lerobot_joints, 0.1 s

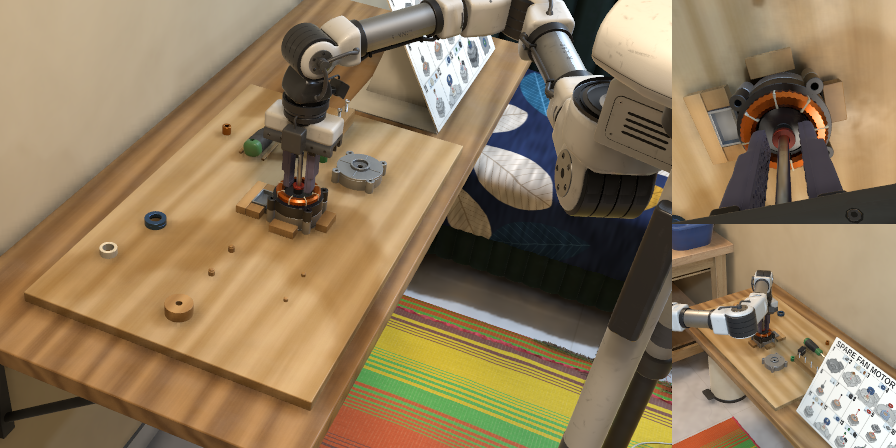R joints 49 102 -92 116 -80 83 -39, 673 68 87, 0 0 -100, -97 -26 0, 24. Torso joints 618. Base. Camera -33 1008 898, 44 -66 -60, -79 -61 9
{"j1.pos": 49.3, "j2.pos": 101.7, "j3.pos": -92.3, "j4.pos": 116.3, "j5.pos": -80.5, "j6.pos": 82.9, "j7.pos": -38.7, "grip.pos": 22, "t1.pos": 617.7, "forward.pos": 0.0, "left.pos": 0.0, "turn_left.pos": 0.0}

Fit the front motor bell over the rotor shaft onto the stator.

{"j1.pos": 49.7, "j2.pos": 103.7, "j3.pos": -89.0, "j4.pos": 115.7, "j5.pos": -77.2, "j6.pos": 85.0, "j7.pos": -39.4, "grip.pos": 22, "t1.pos": 617.8, "forward.pos": 0.1, "left.pos": 0.0, "turn_left.pos": 0.0}
